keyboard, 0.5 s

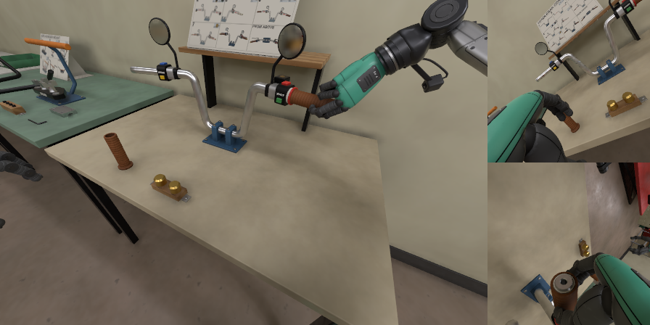R 202 168 453, -40 52 75, -57 50 -65, 29, tips 18 25 124, 25 69 125, 6 70 125, -10 43 56, -22 42 51. L -379 240 190, 12 89 45, -23 47 -85, 66, tips 15 -6 124, 23 -87 126, 7 -87 125, -10 -41 66, -22 -39 59. Base. Head -6 26. Camera 428, 1 64 77, 100 -2 0

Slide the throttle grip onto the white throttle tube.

R> s1 x15 L> x1
